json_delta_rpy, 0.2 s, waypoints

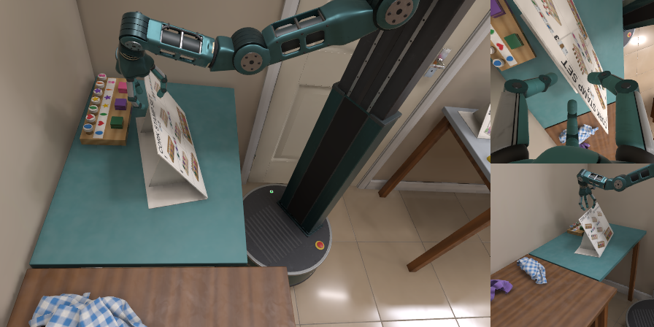R 542 -331 286, -19 7 -98, -14 99 10, 56, tips 0 -36 152, 32 18 152, -32 18 152. Base. Camera 848 364 919, -49 -42 -77, -78 61 16

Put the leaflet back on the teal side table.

{"arm": {"position": {"x": -1.2, "y": 3.5, "z": -13.5}, "rotation": {"roll": 0.0, "pitch": 0.0, "yaw": 0.4}, "grip": 0.33, "thumb": {"thumb_x": 0.0, "thumb_y": 4.8, "thumb_z": 0.0}, "index": {"index_x": -3.9, "index_y": -2.0, "index_z": 0.0}, "middle": {"middle_x": 3.9, "middle_y": -2.0, "middle_z": 0.0}}}
